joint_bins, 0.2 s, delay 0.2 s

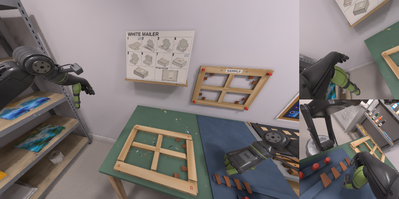R joints 94 83 -114 101 126 -71 -98, 328 -370 62, 0 0 -100, -22 97 0, 18, tips 17 24 106, 17 70 108, 6 44 74, -10 40 66, -22 39 59. L joints 93 64 -61 103 76 -91 35, 502 330 337, 1 0 -100, -100 0 -1, 96, tips 15 12 123, 21 -106 124, 4 -106 125, -13 -107 122, -28 -104 102. Torso joints 404. Base. Camera 111 4 593, 84 4 -54, 5 -100 0

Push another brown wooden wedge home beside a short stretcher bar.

139 143 112 125 128 141 137 47 128 128 128 128 128 128 128 128 128 128 128 128 128 128 128 128 128 128 128 128 128 128 255 128 128 128 128 128 128 128 128 128 128 128 128 128 128 128 128 128 128 128
